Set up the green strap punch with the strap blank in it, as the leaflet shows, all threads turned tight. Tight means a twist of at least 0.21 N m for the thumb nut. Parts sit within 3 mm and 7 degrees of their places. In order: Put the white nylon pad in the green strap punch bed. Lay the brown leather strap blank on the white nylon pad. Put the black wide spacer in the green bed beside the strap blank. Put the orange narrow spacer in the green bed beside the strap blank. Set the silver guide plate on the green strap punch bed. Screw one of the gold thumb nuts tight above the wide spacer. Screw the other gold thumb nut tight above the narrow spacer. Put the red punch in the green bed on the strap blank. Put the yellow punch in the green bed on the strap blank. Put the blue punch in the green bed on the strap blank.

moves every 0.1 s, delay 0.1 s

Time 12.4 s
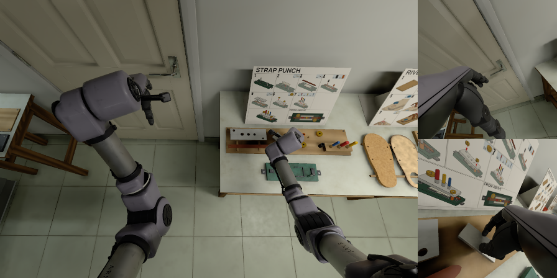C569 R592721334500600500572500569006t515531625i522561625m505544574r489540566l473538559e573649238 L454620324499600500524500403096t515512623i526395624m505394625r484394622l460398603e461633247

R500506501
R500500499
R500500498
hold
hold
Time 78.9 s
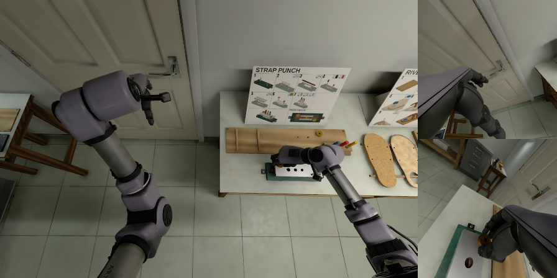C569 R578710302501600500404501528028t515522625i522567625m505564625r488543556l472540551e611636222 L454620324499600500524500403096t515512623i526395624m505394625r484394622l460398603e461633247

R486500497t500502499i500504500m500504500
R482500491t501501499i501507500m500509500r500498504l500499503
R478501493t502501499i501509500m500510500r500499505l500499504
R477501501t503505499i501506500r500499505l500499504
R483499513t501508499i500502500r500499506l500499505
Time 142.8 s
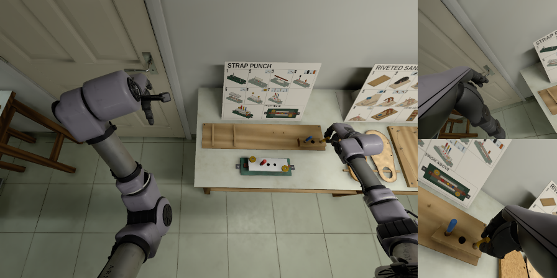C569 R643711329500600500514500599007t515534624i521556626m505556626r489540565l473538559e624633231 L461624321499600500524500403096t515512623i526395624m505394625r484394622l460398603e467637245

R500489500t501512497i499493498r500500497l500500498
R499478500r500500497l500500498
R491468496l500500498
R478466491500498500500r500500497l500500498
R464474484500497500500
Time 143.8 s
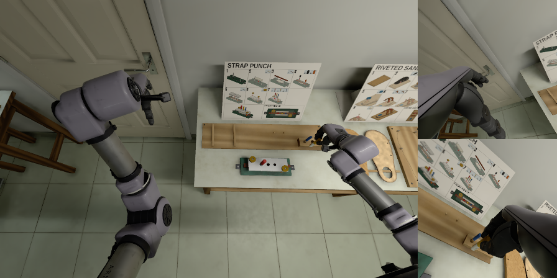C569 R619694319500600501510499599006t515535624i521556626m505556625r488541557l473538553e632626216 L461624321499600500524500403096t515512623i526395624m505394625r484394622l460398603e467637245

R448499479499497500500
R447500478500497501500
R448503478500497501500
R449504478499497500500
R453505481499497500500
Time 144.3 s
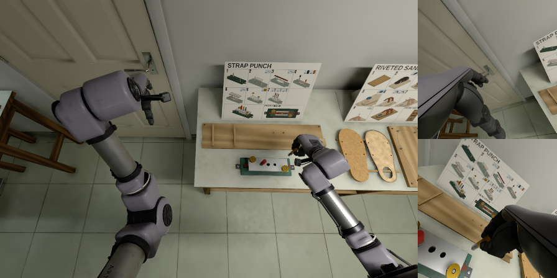C569 R592694307500600500505500600006t515535624i521556626m505556625r488542556l472539551e613642204 L461624321499600500524500403096t515512623i526395624m505394625r484394622l460398603e467637245

R461506484
R472508488500498500500
R479508491
R490505496500499501500
R497502499
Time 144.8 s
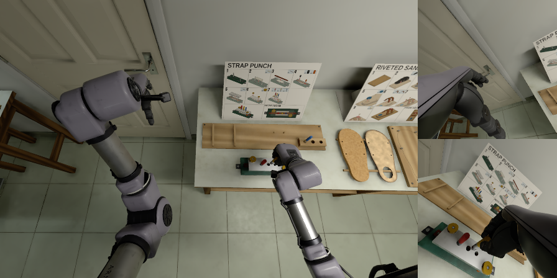C569 R574697300501600500502500600006t515535624i521556626m505556625r488542556l472539551e586651195 L460624321499600500524500403096t515512623i526395624m505394625r484394622l460398603e467637245

hold
hold
hold
R500500500500500501500
R499502500501500502500
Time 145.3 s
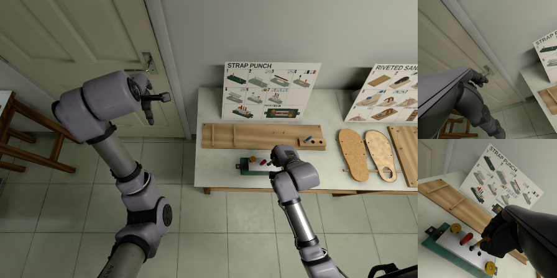C569 R573698299500600500501500600006t515535624i521556626m505556625r488542556l472539551e585651195 L461624321499600500524500403096t515512623i526395624m505394625r484394622l460398603e467637245

R500504500
R500505500
R500505501
R500505501
R500506500
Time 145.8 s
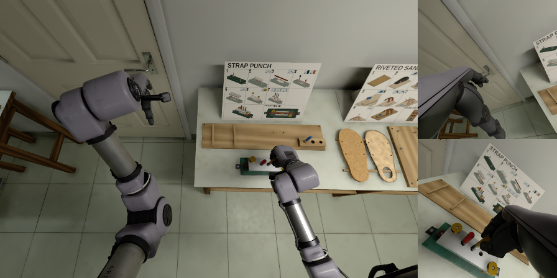C569 R573700299498600501501499600006t515535624i521556626m505556625r488542556l472539551e585651194 L461624321499600500524500403096t515512623i526395624m505394625r484394622l460398603e467637245

R500506499
R500506500
R500505500
R500506500
R500506500
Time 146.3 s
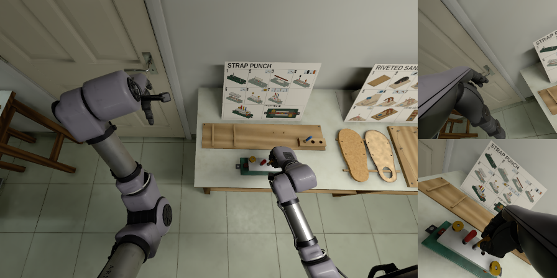C569 R573703299498600501501499600006t515535624i521556626m505556625r488542556l472539551e585651194 L461624321499600500524500403096t515512623i526395624m505394625r484394622l460398603e467637245

R500505500
R500505500
hold
hold
hold
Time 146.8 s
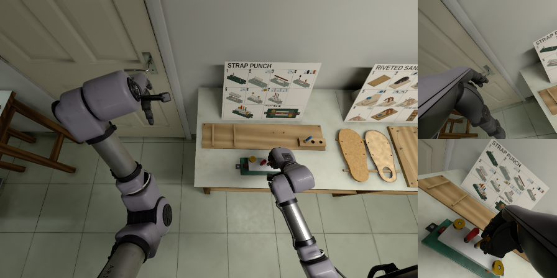C569 R573706299498600501501499600006t515535624i521556626m505556625r488542556l472539551e584651194 L461624321499600500524500403096t515512623i526395624m505394625r484394622l460398603e467637245

Rt501506498i500496498m500498499
Rt500501500i500499500m500499500
Rt500499500i500501500m500501500
hold
Rt500499500i500501500m500501500
Ri500501500m500501500
Rt500495500i501505500m500506500r500500501
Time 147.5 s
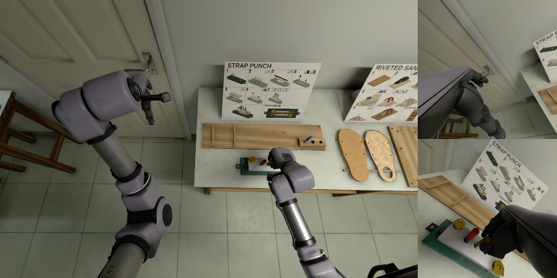C569 R573706299498600501501499600010t515533625i521558626m505558626r488542556l472539551e584651194 L461624321499600500524500403096t515512623i526395624m505394625r484394622l460398603e467637245

Rt500493499i501509499m500510499r500499505l500499504
Ri501507499m500507499r500498506l500498505
Rt500498500m500503500r500498506l500499506
Rr500499505l500500504
Rr500500504l500500503
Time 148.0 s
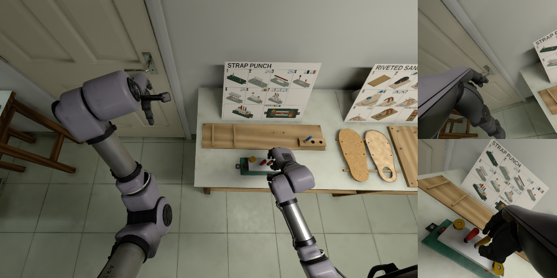C569 R573706299498600501501499600025t515527624i522566625m505566625r489540563l473538558e584651194 L461624321499600500524500403096t515512623i526395624m505394625r484394622l460398603e467637245

Rt500501500
hold
R500494501
R500484500
R509479506
R525483515
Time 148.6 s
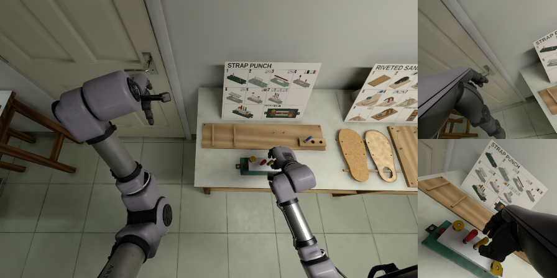C569 R572703299498600501501499600024t515527624i522566625m505566625r489540566l473538559e585651194 L461624321499600500524500403096t515512623i526395624m505394625r484394622l460398603e467637245

R539488524
R547495527499500499500
R548499529
R548501530
R548502529
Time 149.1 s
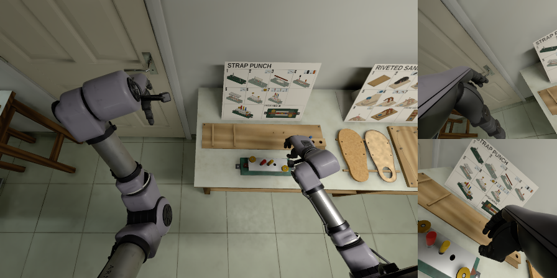C569 R594698312498600500501500600024t515527624i522566625m505566625r489540566l473538559e615641210 L461624321499600500524500403096t515512623i526395624m505394625r484394622l460398603e467637245

R549503529500501499500
R545503527
R540503524501500499500
R534502520
R526502515500500499500
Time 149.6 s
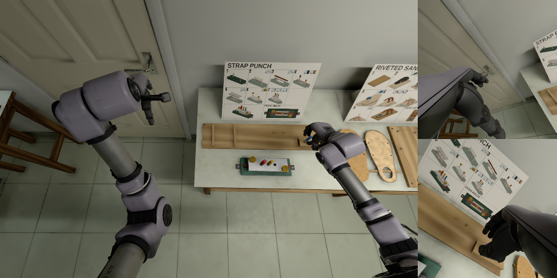C569 R617699326499600500501500600024t515527624i522566625m505566625r489540566l473538559e625633223 L461624321499600500524500403096t515512623i526395624m505394625r484394622l460398603e467637244

R516501510
R507501504
hold
hold
hold
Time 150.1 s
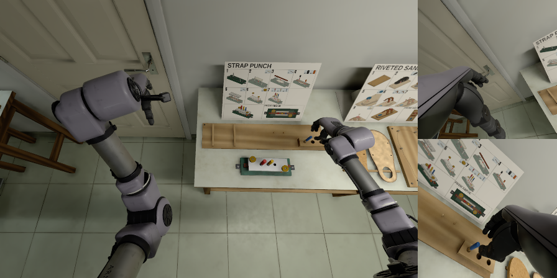C569 R623700330500600500502500600024t515527624i522566625m505566625r489540566l473538559e625633226 L461624321499600500524500403096t515512623i526395624m505394625r484394622l460398603e467637245

R499508499t500501500m500499500
R499515499t501506499i500498500m500497499r500500499
R499521499t500501500i500499500m500499500r500500501
R500521500t500502500m500499500r500500501
R500519500t500498500m500501500
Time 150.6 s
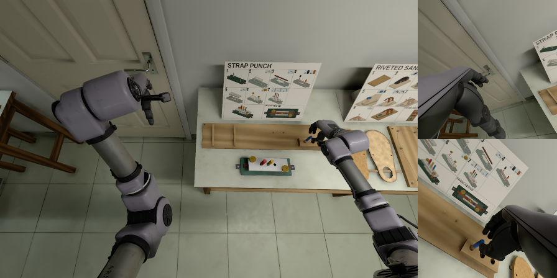C569 R623706330500600500502500600020t515530624i522565625m505564625r489540566l473538559e622636227 L461624321499600500524500403096t515512623i526395624m505394625r484394622l460398603e467637245

R500515500
R500508501
R500503500
hold
hold
Rt500503500i500497500m500497500
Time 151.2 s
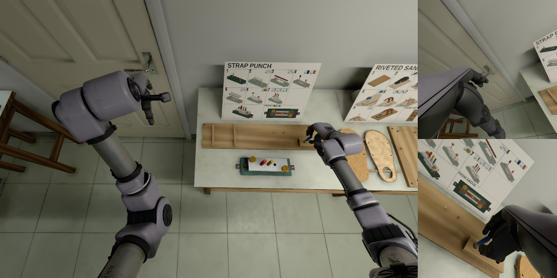C569 R623711330500600500502500600021t515529624i522565625m505565625r489540566l473538559e617639228 L461624321499600500524500403096t515512623i526395624m505394625r484394622l460398603e467637245

Rt500504500i500496500m500496500
Ri500496500m500496500
Rt500503500i500495500m500496500
Rt500503500i500495500m500496500
Rt500503500i500495500m500496500
Rt500503500i500495500m500496500
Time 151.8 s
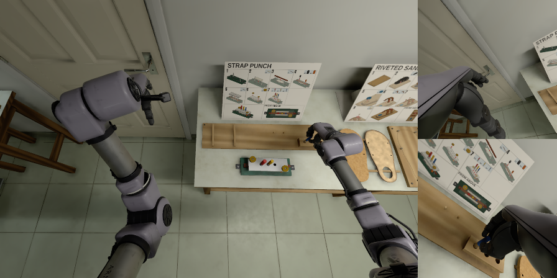C569 R623711330500600500502500600009t515534624i521558625m505558625r489540566l473538559e617639228 L461624321499600500524500403096t515512623i526395624m505394625r484394622l460398603e467637245

Rt500503500i500495500m500496500
Rt500499500i500500499m500495500
Rt500503499i500498499m500499499r500500499
Rt501509497i500496498m500499498r500500498l500500499
Rt501510497r500500497l500500497
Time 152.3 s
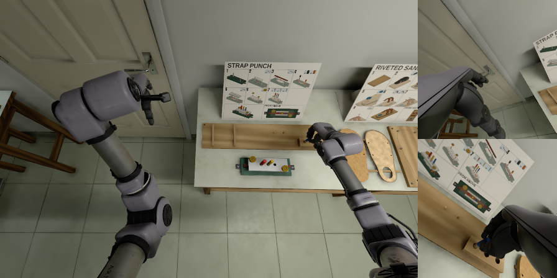C569 R623711330500600500502500600006t515534624i521555625m505555625r489540566l473538559e617639228 L461624321499600500524500403096t515512623i526395624m505394625r484394622l460398603e467637245

R500494500t501508498m500498499r500500497
R500484500m500497499r500500497
R495474496i500495499r500500497l500500498
R486469490r500500497l500500498
R473472481500500500500t501508497i500494498m500496498r500500497l500500498
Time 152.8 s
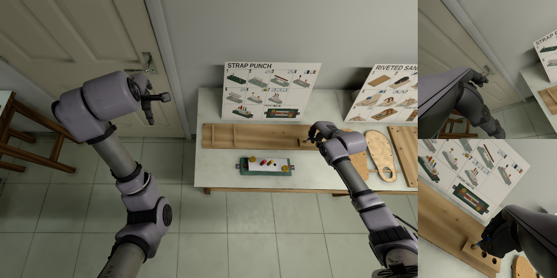C569 R622705329500600500502500600005t515536624i521555625m505556625r489540562l473538556e621636226 L461624321499600500524500403096t515512623i526395624m505394625r484394622l460398603e467637245

R463481474t501510497r500501497l500501498
R456488469l500501498
R455493468m500496498r500501498l500501498
R455496469r500501498
R455498469l500501499
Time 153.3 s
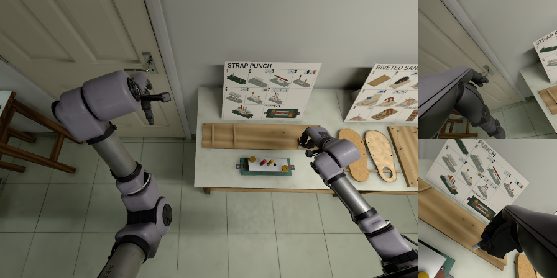C569 R602695314501600500502500600004t515536624i521554625m505556625r488541557l473539552e619638209 L461624321499600500524500403096t515512623i526395624m505394625r484394622l460398603e467637245

R457500470
R463503474
R471505479
R478508485
R487507491
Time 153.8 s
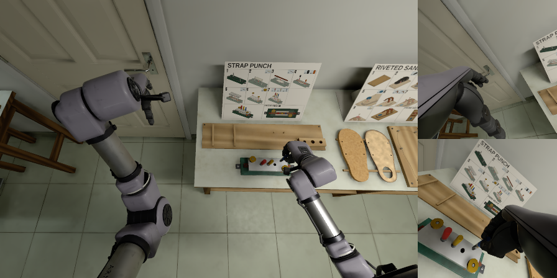C569 R583696301500600500502500600004t515536624i521554625m505556625r488542556l472540552e601646197 L460624321499600500524500403096t515512623i526395624m505394625r484394622l460398603e467637245

hold
hold
hold
R500500500
hold
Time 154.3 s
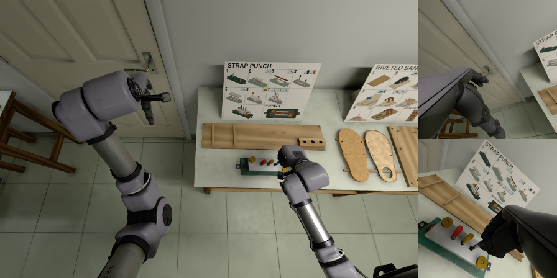C569 R580698299500600500502500600004t515536624i521554625m505556625r488542556l472540552e596648195 L461624321499600500524500403096t515512623i526395624m505394625r484394622l460398603e467637245

R500501500500500502500
R499502501501500503500
R500504501
R500505500
R500505500
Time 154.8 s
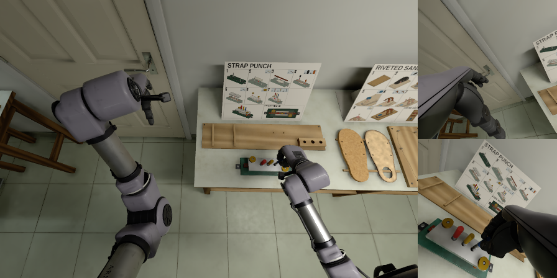C569 R580699299497600501502499600004t515536624i521554625m505556625r488542556l472540552e597648195 L460624321499600500524500403096t515512623i526395624m505394625r484394622l460398603e467637245

R500506500
R500506500
R500506500
R500505500
R500505500
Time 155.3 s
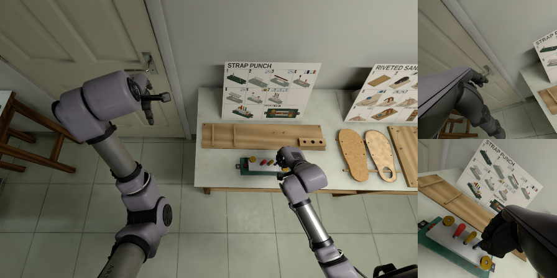C569 R580703299497600501502499600004t515536624i521554625m505556625r488542556l472540552e595648195 L461624321499600500524500403096t515512623i526395624m505394625r484394622l460398603e467637245

R500506500
R500506500
R500506500i499494497r500501500l500501499
R500505500
R500503500
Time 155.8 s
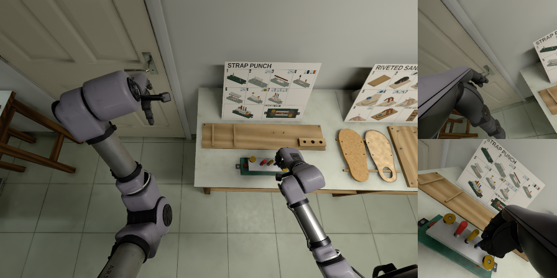C569 R580705299498600501502499600004t515536624i521554625m505556625r488542556l472540551e594649195 L461624321499600500524500403096t515512623i526395624m505394625r484394622l460398603e467637245

hold
hold
R500500500t501507498i500496499m500497499
Rt500502500i500498500m500499500
Rt500499500i500501500m500501500
hold
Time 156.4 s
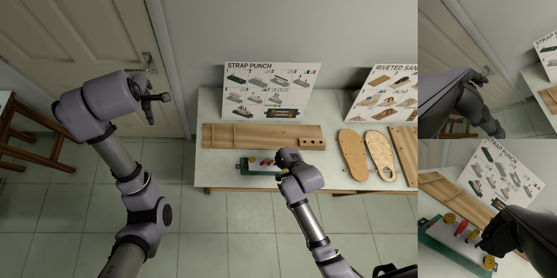C569 R580706299498600501502499600006t515535624i521555625m505557625r488543556l472540551e594649195 L461624321499600500524500403096t515512623i526395624m505394625r484394622l460398603e467637245

Rt500499500m500501500
Ri500501500m500501500
Rt500497500i500503500m500503500
Rt500494500i501508500m500508500r500499503l500499502
Ri501508500m500507500r500498506l501498505
Rt500497500m500504500r500497507l501498506
Rr500499505l500498505
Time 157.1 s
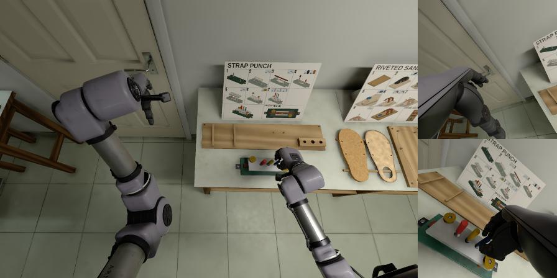C569 R580706299498600501502499600019t515529624i522562625m505564625r488541559l472539553e594649195 L461624321499600500524500403096t515512623i526395624m505394625r484394622l460398603e467637245

Rr500500504l500499504
hold
Rr500500502
R500498500
R500490500
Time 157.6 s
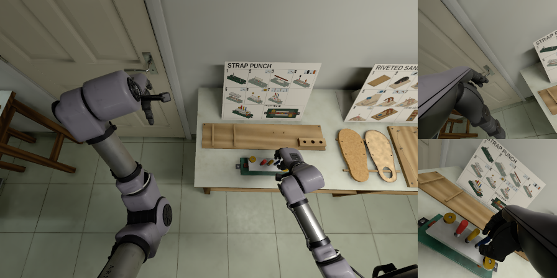C569 R580706299498600501502499600021t515529624i522565625m505565625r489540565l473537559e594649195 L461624321499600500524500403096t515512623i526395624m505394625r484394622l460398603e467637245

R501481500
R505471497
R509465494
R513465491
R515469491
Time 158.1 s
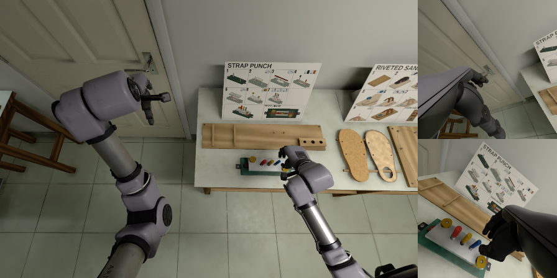C569 R582693298498600501502499600021t515529624i522565625m505565625r489540566l473537559e607643193 L461624321499600500524500403096t515512623i526395624m505394625r484394622l460398603e467637245

R513476492
R510483493
R505491496
hold
hold
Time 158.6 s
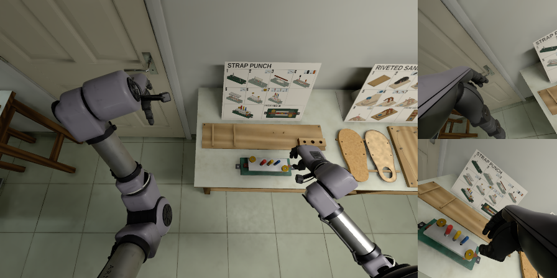C569 R588683294498600501502499600021t515529624i522565625m505565625r489540566l473537559e621633194 L461624321499600500524500403096t515512623i526395624m505394625r484394622l460398603e467637245

hold
hold
hold
hold
hold
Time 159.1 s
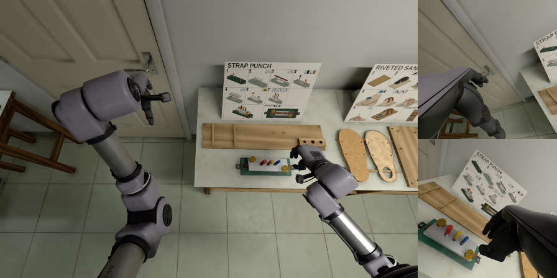C569 R587683294498600501502499600021t515529624i522565625m505565625r489540566l473537559e621632194 L461624321499600500524500403096t515512623i526395624m505394625r484394622l460398603e467637245

hold
hold
hold
hold
hold
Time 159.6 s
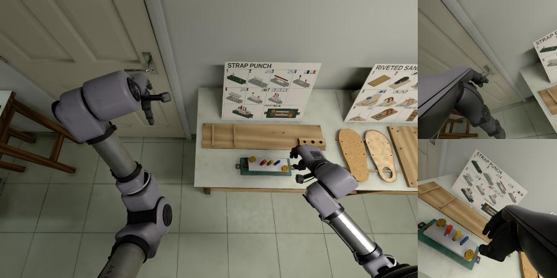C569 R587683294498600501502499600021t515529624i522565625m505565625r489540566l473537559e621632194 L461624321499600500524500403096t515512623i526395624m505394625r484394622l460398603e467637245

done
